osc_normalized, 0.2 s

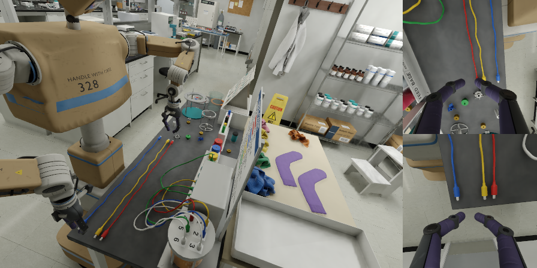R 242 -347 72, 1 0 -100, 99 -10 1, 17, tips 0 -17 146, 0 16 147. L 304 224 159, 0 0 -100, -99 11 0, 17, tips 0 17 146, 0 -17 147. Base. Camera 649 -563 752, -18 80 -57, 93 32 16

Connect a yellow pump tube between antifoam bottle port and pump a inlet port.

[0.004, 0.000, -0.001, 0.000, 0.000, 0.000, 0.74, 0.000, 0.000, 0.000, 0.000, 0.000, 0.000, 0.003, 0.000, 0.000, 0.000, 0.000, 0.000, 0.73, 0.000, 0.000, 0.000, 0.000, 0.000, 0.000, -0.047, 0.047, 0.150]
